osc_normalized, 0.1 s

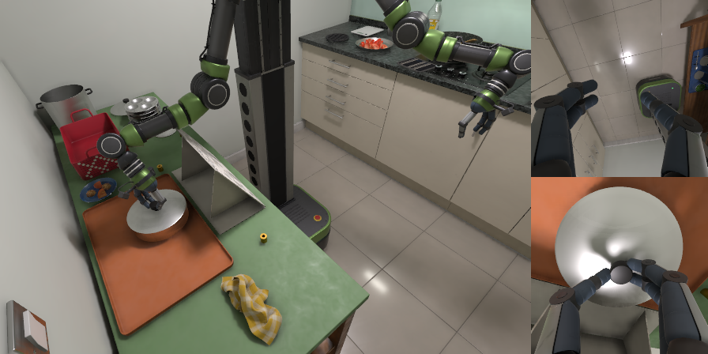R 145 -670 946, -4 -1 -100, -88 -47 4, 21, tips 0 -19 143, 12 18 146, -12 20 146. L 631 358 1027, 0 0 -100, -31 -95 0, 60, tips 0 39 145, 12 -38 147, -12 -38 147. Base. Camera 907 -705 1627, -62 40 -67, 59 81 -6

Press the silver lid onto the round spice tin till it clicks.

[0.000, 0.001, -0.003, 0.000, 0.000, 0.000, 0.87, 0.000, -0.048, 0.016, 0.000, 0.038, 0.013, 0.000, 0.041, 0.013, 0.000, 0.000, 0.000, 0.000, 0.000, 0.000, 0.05, 0.000, 0.000, 0.000, 0.000, 0.000, 0.000, 0.000, 0.000, 0.000, 0.000, 0.000, 0.000]
